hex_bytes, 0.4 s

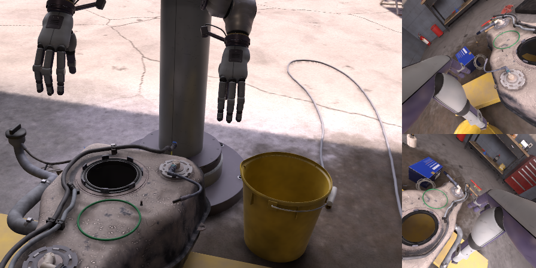R -301 436 1016, 0 100 0, -7 0 -100, 106, tips 16 -12 136, 28 115 137, 5 116 138, -18 116 134. L 93 511 1070, 0 100 0, 7 0 100, 106, tips 17 12 136, 28 -115 137, 6 -116 138, -18 -116 134. Camera 1048, 3 49 87, 100 -6 0

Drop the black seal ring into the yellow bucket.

800800800800800800000800800800800800800800800800800800800800800800800800800191800800800800800800800A1A7C0833A0D7F3
